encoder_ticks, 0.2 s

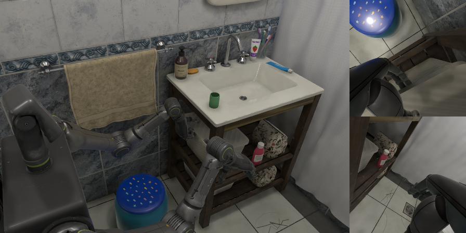R joints 51 -8 95 -12 -107 13, 734 -57 648, 0 0 -100, 100 0 0, 114, tips 18 -13 147, 25 124 148, 5 125 149, -15 125 145, -33 123 122. L joints 39 24 90 22 -99 -164, 801 373 577, 90 5 -42, 42 8 90, 54, tips 18 -20 148, 28 -91 149, 8 -92 149, -12 -48 79, -25 -46 71. Torso joints 361. Camera 120 -661 1558, 38 71 -59, 89 -46 2
2634,1953,3126,1914,827,2193,114,18,-13,147,25,124,148,5,125,149,-15,125,145,-33,123,122,2492,2317,3074,2298,917,186,54,18,-20,148,28,-91,149,8,-92,149,-12,-48,79,-25,-46,71,361

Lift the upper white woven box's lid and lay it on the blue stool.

2634,1953,3126,1913,827,2193,114,18,-13,147,25,124,148,5,125,149,-15,125,145,-33,123,122,2461,2311,3114,2276,964,187,43,18,-29,148,28,-83,149,7,-91,149,-12,-48,79,-25,-46,71,361
